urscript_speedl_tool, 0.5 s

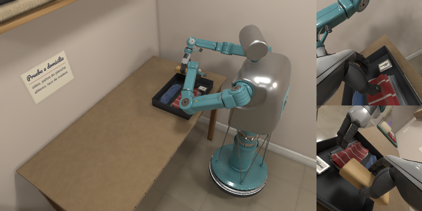R 157 1061 1543, 0 100 0, -55 0 -84, 44, tips 15 19 124, 21 77 125, 4 78 124. L 230 1065 1400, 0 100 1, -34 1 -94, 58, tips 15 -10 125, 21 -83 125, 4 -83 125. Base. Camera 2006, -4 68 74, 100 6 0

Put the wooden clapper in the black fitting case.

speedl(in_tool([0.014, -0.009, 0.036, 0.00, 0.00, 0.00]), a=5) # right
rq_move(177) # right
set_thumb([0.000, 0.000, 0.000]) # right
set_index([0.000, 0.000, 0.000]) # right
set_middle([0.000, 0.000, 0.000]) # right
speedl(in_tool([-0.079, 0.157, -0.050, 0.00, -0.01, -0.51]), a=5) # left
rq_move(99) # left
set_thumb([0.000, 0.000, 0.000]) # left
set_index([0.000, -0.002, 0.000]) # left
set_middle([0.000, 0.000, 0.000]) # left
set_base([0.000, 0.000, 0.000])
